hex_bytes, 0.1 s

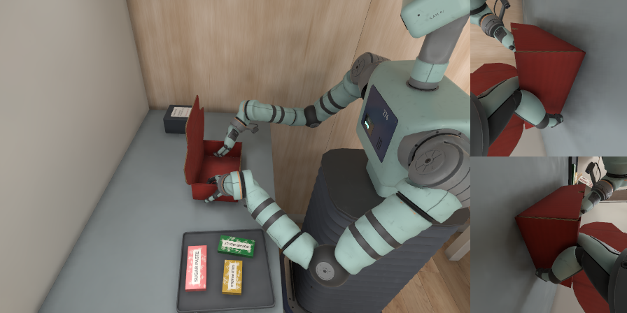R -52 695 825, -64 76 14, -18 3 -98, 22, tips 12 20 104, 18 55 105, 3 54 105. L -79 697 606, -65 76 -5, 4 -3 -100, 30, tips 12 -15 104, 18 -57 105, 4 -58 106. Base. Camera 720, 1 66 75, 100 -2 0

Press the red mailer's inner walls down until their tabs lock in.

7FA7FC7F8800800800B948008008008008008008008008007F58017FA8008008009F57FF80C807800800800800800800800800800
